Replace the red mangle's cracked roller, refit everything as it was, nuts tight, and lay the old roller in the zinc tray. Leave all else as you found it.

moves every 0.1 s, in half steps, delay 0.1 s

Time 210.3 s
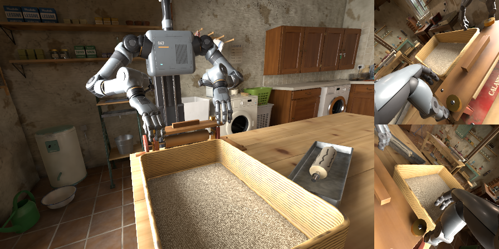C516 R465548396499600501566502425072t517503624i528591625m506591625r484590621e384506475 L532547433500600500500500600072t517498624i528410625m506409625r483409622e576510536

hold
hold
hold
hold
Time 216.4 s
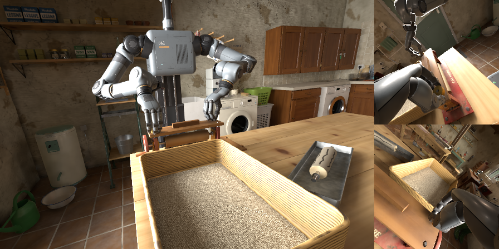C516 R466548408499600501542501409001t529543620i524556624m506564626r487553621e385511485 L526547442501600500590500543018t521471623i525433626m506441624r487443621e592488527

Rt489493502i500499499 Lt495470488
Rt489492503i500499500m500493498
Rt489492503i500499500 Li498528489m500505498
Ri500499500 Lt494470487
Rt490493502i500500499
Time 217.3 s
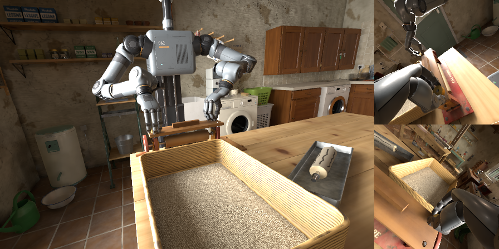C516 R465548408499600501541502409013t527533623i525561625m506565626r487556622e385511485 L527547442501600500590500543019t522472623i525432626m506440624r487443621e592488528

Rt491486500i501515499m500511498r498518499 Lt500502500i500499500m500498500r500497500
R501496502t495492500i501508500 L496496505t500502500i500499500m500497500r500497500
R507496503500498500500t497497500m500503500 L501492504t499504500i500495499m500492500r499493500
R509496503t499500500 L502476503t497510500i501492499m500485500r499488500
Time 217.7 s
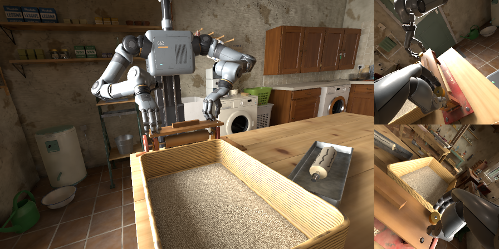C516 R464547408499600501541502409044t517516624i526577625m506576624r485576621e384511485 L526547442501600500591499542026t521476623i526430626m506436624r486440621e592487527

R506496501 L501462502500496500500t497509500m500484500r499488500
R503498501 L500462500500474500500t497505500i500497500m500491500r499489500
R502496499 L497470499500452500500m500499500
R501480502 L496478501500440500500
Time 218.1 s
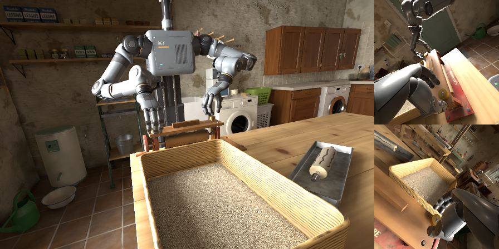C516 R465547408498600501542502409044t517517624i526577625m506577624r485577621e385511484 L527540442501600500585499553045t518484623i526423625m506421624r485426621e593485529

R498462501500498500500 L496480501498438501500t499499500
R496452501500486500500 L496480501498440501500r500499500
R490450499500472500500 L497480499500440500500
R490452499500466500500 L497480499500438500500
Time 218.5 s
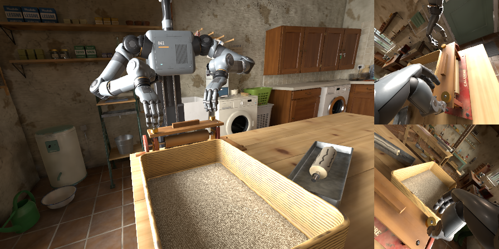C516 R465539408498600501548502412043t517517624i526577625m506577624r485577621e384510482 L526535443501600500553500585043t517483623i526424625m506423624r485424621e593490535

R490460499502468499500 L497480499500438500500
R494472499502478499500 L497482502500442500500
R497484499500488500500 L498484501499450498500
L498490501499466498500
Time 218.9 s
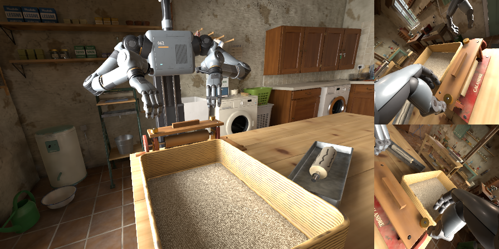C516 R463531408499600501565502424043t517517624i526577625m506577624r485577621e379504479 L525531443500600500512500599043t517483623i526424625m506423624r485423621e587498536

L500496500500482500500
L500498500
hold
L500500500
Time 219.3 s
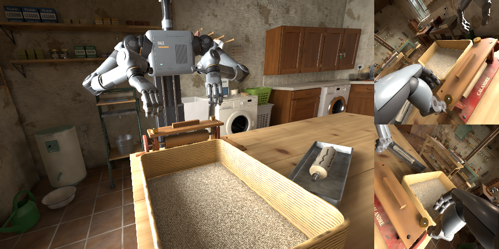C516 R463531408498600501565502424043t517517624i526577625m506577624r485577621e378503479 L525530443500600500500500600043t517483623i526424625m506423624r485423621e584501535

hold
hold
hold
hold
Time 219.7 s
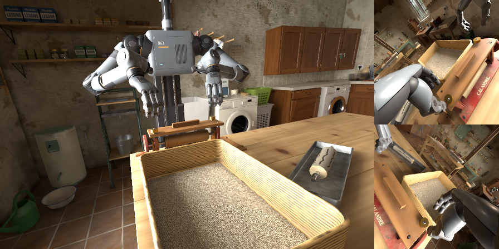C516 R463531408498600501565502424043t517517624i526577625m506577624r485577621e379503479 L525530443500600500500500600043t517483623i526424625m506423624r485423621e584501534

hold
hold
hold
hold
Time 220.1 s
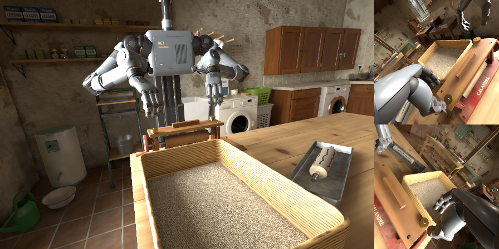C516 R463531408498600501565502424043t517517624i526577625m506577624r485577621e379503479 L525530443500600500500500600043t517483623i526424625m506423624r485423621e584501534

done
